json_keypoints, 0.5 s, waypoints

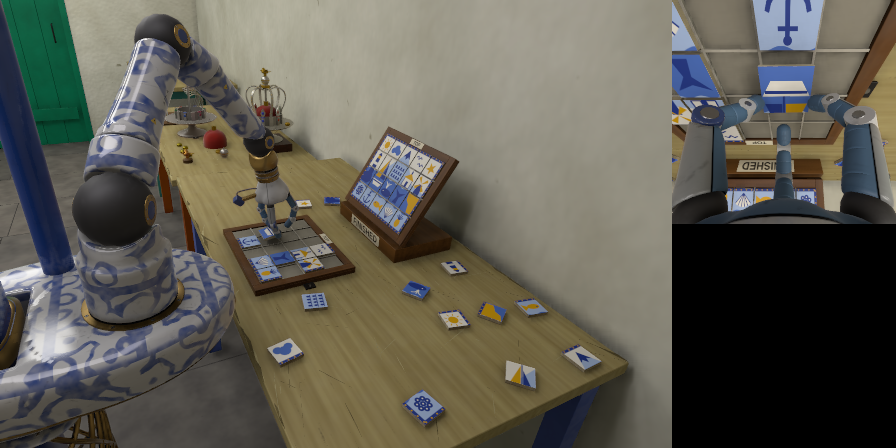R 433 339 53, 19 0 -98, 49 87 9, 45, tips 0 -33 146, 31 21 147, -18 10 143. Base. Camera 91 -673 626, 40 79 -47, 90 -43 4
{"arm": {"points": [410.1, 338.8, 170.9, 417.7, 310.4, 50.1, 449.3, 366.7, 56.3], "thumb": [0.0, -33.4, 146.5], "index": [31.2, 20.8, 146.6], "middle": [-17.9, 9.9, 143.2]}, "base": [0.0, 0.0, 0.000]}

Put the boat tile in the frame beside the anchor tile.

{"arm": {"points": [413.8, 338.3, 165.6, 418.8, 317.5, 44.9, 443.3, 360.4, 48.7], "thumb": [0.0, -23.4, 143.7], "index": [22.6, 7.2, 142.6], "middle": [-17.8, 9.9, 143.2]}, "base": [0.2, 0.1, 0.000]}
